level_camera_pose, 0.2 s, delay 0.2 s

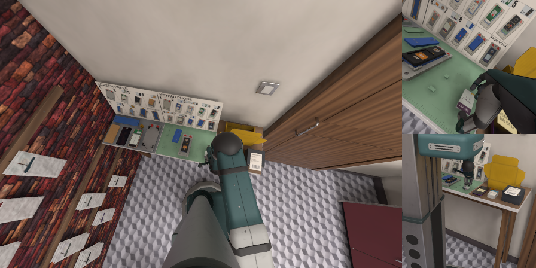R 41 973 217, -23 97 3, 14 1 99, 37, tips 15 11 112, 15 82 113, 7 44 74. Base. Head 85 69. Camera 988, 0 93 36, 100 0 0
R510743304477597503514501599037t500500500i500500500m500500500 B500500500 E500500

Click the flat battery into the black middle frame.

R510745304477597503514501599037 E499500
